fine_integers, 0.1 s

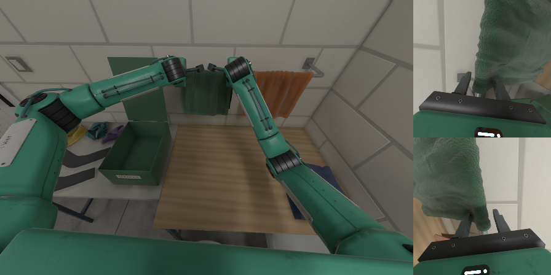R 829 -58 1271, 91 2 -42, 42 1 91, 51. L 818 165 1268, 91 3 -42, -42 -1 -91, 51. Base. Camera 137 7 1552, 68 5 -73, 7 -100 0
82885,-5833,127124,15031,15412,9835,5083,81796,16473,126834,-15370,14946,-9429,5124,0,0,0

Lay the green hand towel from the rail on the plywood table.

82821,-5853,127107,15029,15405,9850,4750,81837,16470,126820,-15372,14944,-9430,4809,-4,4,6
